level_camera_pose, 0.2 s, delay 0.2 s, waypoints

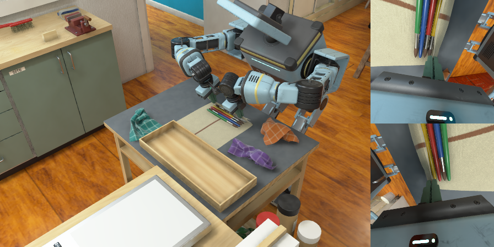R 79 986 1429, 27 94 23, -71 35 -61, 2. L 189 985 1302, 27 94 22, 72 -35 60, 2. Base. Camera 1890, -4 62 79, 100 6 0
R520747607527594523429535439002 L547746576527594522572465560002 B500500500

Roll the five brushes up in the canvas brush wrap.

R517749605535589530433546442004 L545749573535589529568454557004
